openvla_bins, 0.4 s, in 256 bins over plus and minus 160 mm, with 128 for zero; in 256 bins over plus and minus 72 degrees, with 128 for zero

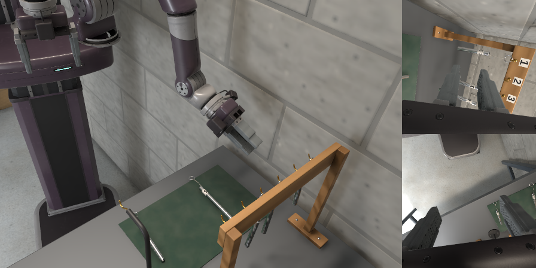R -337 -163 809, -6 75 66, 92 -21 33, 94. L 128 29 892, 70 71 -8, 37 -45 -81, 30. Base. Camera 810, 6 -75 -66

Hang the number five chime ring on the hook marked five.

128 128 128 128 128 128 255 74 140 173 91 54 142 82 128 128 128
